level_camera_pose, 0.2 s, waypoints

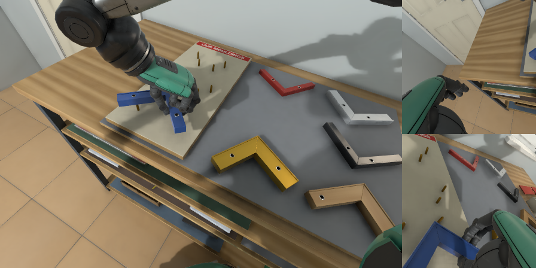R -36 294 300, -1 100 0, 96 1 27, 19, tips 15 31 124, 24 64 125, 7 65 125, -10 43 56, -22 42 51. L -314 152 148, 0 100 0, 29 0 -96, 96, tips 15 12 123, 21 -106 124, 4 -106 125, -12 -107 122, -28 -104 102. Base. Head -17 37. Camera 1173, 6 78 62, 100 -8 0
R491573325499600500596501527019t500500500i500500500m500500500r500500500l500500500 L421538287500600500529500404096t500500500i500500500m500500500r500500500l500500500 B500500500 E500500

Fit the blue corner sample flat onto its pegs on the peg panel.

R491573325498600500596502527004t502517494i499491497m500492497l501499501
